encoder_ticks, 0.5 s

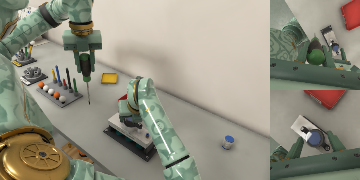R joints 65 36 -55 126 -148 107 -18, 438 -69 125, 23 42 -88, 87 -50 -1, 66. L joints 113 24 -69 116 -118 138 105, 347 71 300, 0 0 -100, 86 -51 0, 33. Torso joints 299. Base. Camera 80 -455 614, 57 60 -57, 75 -66 5
2783,2460,1423,3477,368,3262,1840,66,3332,2319,1266,3366,709,3614,3248,33,299,0,0,2048

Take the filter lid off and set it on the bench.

2780,2460,1422,3476,366,3259,1840,40,3332,2319,1266,3365,709,3614,3248,0,299,0,0,2048
